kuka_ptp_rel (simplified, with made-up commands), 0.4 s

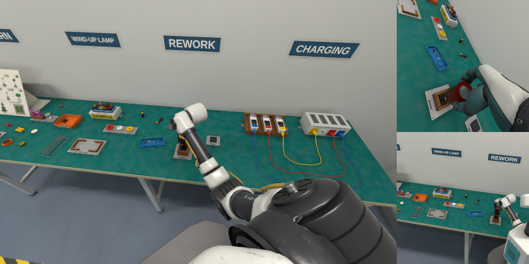R joints 21 8 93 9 -78 -1, 551 -277 157, 0 1 -100, 100 2 0, 42, tips 15 15 124, 24 72 126, 5 73 125, -10 41 59, -21 39 54. Torso joints 457. Base. Head -34 47. Camera 57 -48 758, 56 -37 -74, -55 -83 0

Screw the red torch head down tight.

PTP_REL {A1 4.36, A2 -10.15, A3 -11.41, A4 -34.30, A5 -5.02, A6 42.46}
GRIP(27.4)
SET_middle({middle_x -0.1, middle_y 1.0, middle_z -0.1})
SET_ring({ring_x -0.4, ring_y 0.8, ring_z -0.9})
SET_little({little_x -0.2, little_y 0.7, little_z -1.0})
